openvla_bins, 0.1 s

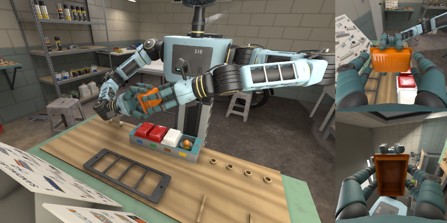R -57 -42 522, 87 -16 -47, 33 89 30, 55, tips 19 -35 131, 19 36 131, -19 36 131, -19 -35 131. L -36 -44 511, -86 16 48, 38 -42 83, 92, tips 19 55 132, 19 -54 132, -19 -54 132, -19 54 132. Base. Camera 464, 4 -88 -47

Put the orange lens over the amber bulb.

128 128 128 128 128 128 92 128 128 128 128 128 128 128 128 128 128 128 128 128 128 128 128 128 128 213 128 128 128 128 128 128 128 128 128 128 128 128 128 128 128
